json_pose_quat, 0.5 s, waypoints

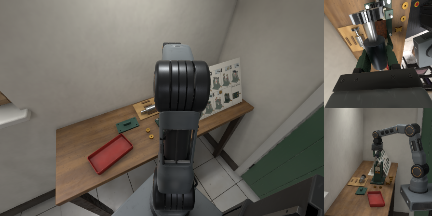R 353 -305 1011, 0 0 -100, -95 31 0, 40. Base. Head -45 46. Camera -4 109 1443, 49 -49 -72, -71 -70 0
{"arm": {"position": [0.353, -0.305, 1.011], "rotation": [0.000, -0.587, 0.810, -0.001], "gripper": 0.040}, "base": [0.000, 0.000, 0.000], "head": [-0.790, 0.801]}

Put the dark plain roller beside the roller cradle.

{"arm": {"position": [0.468, -0.298, 0.968], "rotation": [-0.001, -0.587, 0.809, -0.002], "gripper": 0.030}}
